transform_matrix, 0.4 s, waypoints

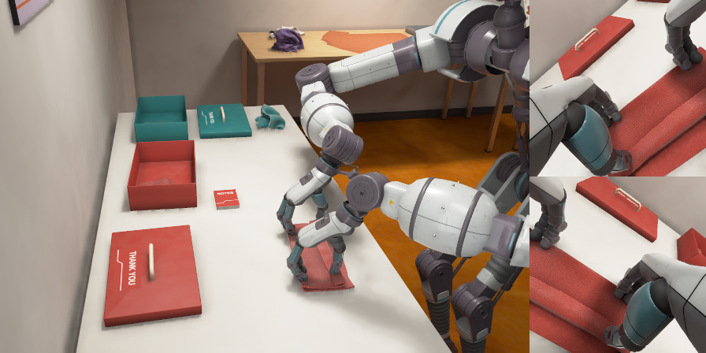R 655 -9 32, -11 1 -99, 98 -18 -12, 51, tips 21 24 153, 30 95 154, 6 95 154. L 699 175 31, -10 4 -99, -94 33 11, 53, tips 21 -23 153, 30 -97 154, 6 -96 154. Base. Camera 1150 1022 789, -30 -83 -47, -94 33 2
right matrix: 0.184 0.976 -0.114 0.655 0.983 -0.184 0.014 -0.009 -0.007 -0.115 -0.993 0.032; gripper: 0.051; thumb: 0.021 0.024 0.153; index: 0.030 0.095 0.154; middle: 0.006 0.095 0.154
left matrix: -0.329 -0.939 -0.102 0.699 -0.944 0.328 0.036 0.175 0.000 0.108 -0.994 0.031; gripper: 0.053; thumb: 0.021 -0.023 0.153; index: 0.030 -0.097 0.154; middle: 0.006 -0.096 0.154
base: 0.000 0.000 0.000

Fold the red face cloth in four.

right matrix: 0.185 0.978 -0.097 0.650 0.983 -0.184 0.012 -0.009 -0.006 -0.097 -0.995 0.031; gripper: 0.064; thumb: 0.021 0.016 0.153; index: 0.030 0.103 0.154; middle: 0.006 0.103 0.154
left matrix: -0.329 -0.941 -0.081 0.693 -0.944 0.328 0.026 0.176 0.002 0.085 -0.996 0.031; gripper: 0.067; thumb: 0.021 -0.016 0.153; index: 0.030 -0.104 0.155; middle: 0.006 -0.105 0.154
